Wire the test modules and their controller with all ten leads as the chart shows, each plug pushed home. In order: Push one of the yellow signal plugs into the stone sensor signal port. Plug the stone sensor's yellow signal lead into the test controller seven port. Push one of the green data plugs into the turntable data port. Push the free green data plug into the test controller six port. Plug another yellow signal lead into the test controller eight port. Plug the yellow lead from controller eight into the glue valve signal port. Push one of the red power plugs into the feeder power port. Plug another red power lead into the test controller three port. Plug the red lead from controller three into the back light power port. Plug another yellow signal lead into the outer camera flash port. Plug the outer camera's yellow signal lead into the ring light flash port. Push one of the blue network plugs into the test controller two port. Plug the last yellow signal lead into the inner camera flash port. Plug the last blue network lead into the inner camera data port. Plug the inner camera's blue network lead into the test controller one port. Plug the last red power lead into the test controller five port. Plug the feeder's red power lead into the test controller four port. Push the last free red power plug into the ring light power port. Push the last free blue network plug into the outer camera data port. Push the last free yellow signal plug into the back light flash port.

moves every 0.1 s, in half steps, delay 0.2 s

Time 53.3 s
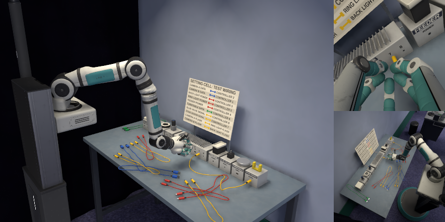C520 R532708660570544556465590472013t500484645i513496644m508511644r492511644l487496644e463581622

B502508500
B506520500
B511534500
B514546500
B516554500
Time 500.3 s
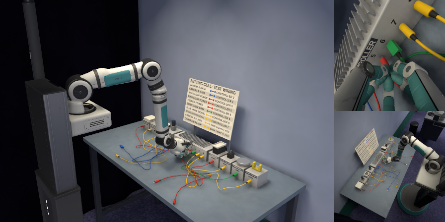C520 R529723679553559561431572491005t500490646i511496647m507508646r492509646l489496646e479585634

hold
hold
R503498503504504493500
R503498503508506485500
R503500503511508482500
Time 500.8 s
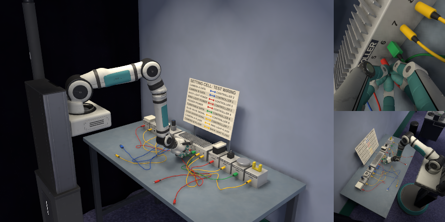C520 R530722680553559561431572491005t500490646i511496647m507508646r492509646l489496646e479585635

R504498505512508484500
R506496507507506489500
R511496509504502493500
R514494511
R516494512501500498500l507502496
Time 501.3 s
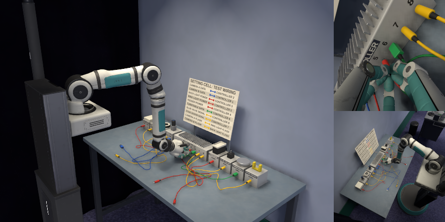C520 R530723680563549561439579500006t500490646i511496647m508508646r493509646l490497646e479591637

R518492511t500505497i491503494m493493495r506493495l508502495
R516492510t500506497i489504494m492493494r507491494l509502494
R518492511t500504498i492503495m494495496r505493496l506501496
R521492515i492502496l506501497
R521490515
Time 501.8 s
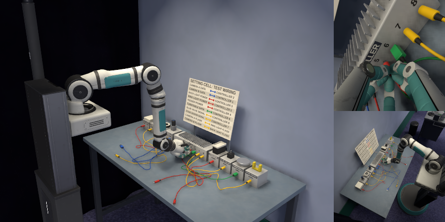C520 R531723681562549561439579499007t500491645i510497646m508509646r492511646l490498645e479592637

hold
R515492508
R507494504
R504496501
R501496498
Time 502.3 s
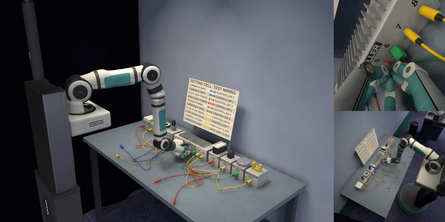C520 R531723681562549561439579499008t500491645i510497646m509510647r492512647l490498645e478591637

hold
R502496499
hold
Rm494494496
Rt500504498i491503495m493493495r506491495l508501496
R504492501505502494500r506492495l507501496
R505488503507504489500i493502496m494494496l506501497
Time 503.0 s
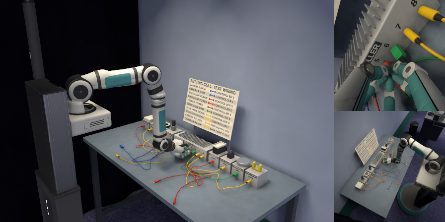C520 R531723681563548561439580500007t500491645i510497646m508509646r492511647l490498646e479592637

R510488505505504490500
R515490508t500503498r505492495
R518492511
R521492515
R524490516
